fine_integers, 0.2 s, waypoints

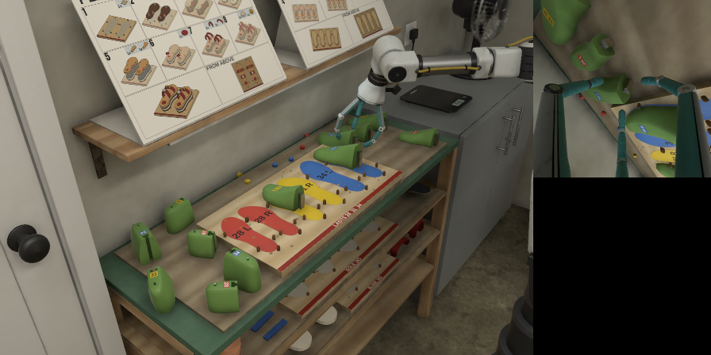R 676 -338 64, 34 2 -94, -52 84 -17, 82, tips 0 -47 199, 41 24 199, -41 23 199. Base. Camera -86 848 785, 59 -61 -53, -74 -67 -5
67584,-33838,6358,-8039,26873,-1153,8161,0,-4738,19949,4108,2374,19936,-4059,2329,19905,0,0,0

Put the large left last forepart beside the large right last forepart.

68609,-33710,4104,-7921,26824,-1188,8189,0,-4760,19950,4095,2420,19928,-4092,2339,19908,-1,7,0
